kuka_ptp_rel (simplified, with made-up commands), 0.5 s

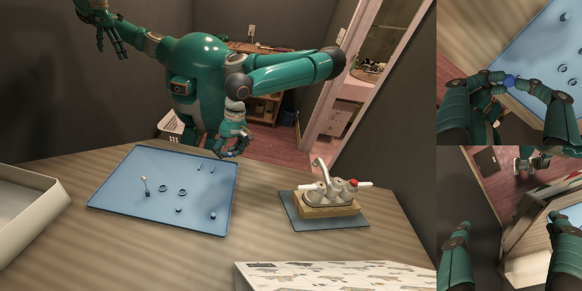R joints 114 89 -46 126 133 -111 -14, 291 -241 310, 0 1 -100, 0 100 1, 126, tips 0 -75 146, 12 74 147, -12 74 147. L joints 90 111 -72 129 -76 80 14, 342 382 113, 1 1 -100, 91 -42 0, 11, tips 0 16 129, 12 -13 131, -12 -11 130. Torso joints 446. Base. Camera 783 594 545, -67 -39 -63, -55 83 7

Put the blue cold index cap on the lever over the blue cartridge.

L: PTP_REL {A1 -2.93, A2 9.57, A3 -0.07, A4 -10.14, A5 3.83, A6 2.09, A7 0.27}
L: GRIP(0.0)
